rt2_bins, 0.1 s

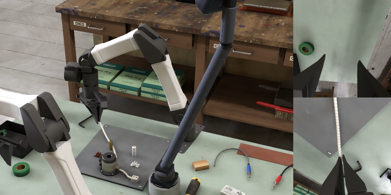R 374 -177 845, 0 3 -100, 46 89 3, 4. L 399 292 937, 5 0 -100, -1 100 -1, 75. Camera -495 1006 1822, 42 -75 -51, -87 -49 0

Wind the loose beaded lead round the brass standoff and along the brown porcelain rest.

0 135 142 129 128 126 154 255 128 128 128 128 128 128 0
